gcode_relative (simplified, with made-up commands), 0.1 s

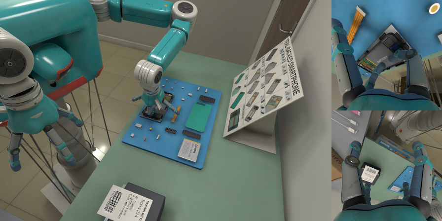R 356 -150 223, 0 0 -100, 0 100 0, 126, tips 0 -73 123, 72 0 123, 0 72 123, -72 0 123. L 348 238 37, -7 29 -95, 25 -92 -30, 13, tips 0 13 111, 96 0 109, 0 -13 111, -95 0 110. Camera 692 -221 592, -38 60 -70, 81 59 6

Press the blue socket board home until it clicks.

T2 G91 G1 X0.1 Y0.0 Z-2.0 A0.1 B0.0 C0.0 S13.3
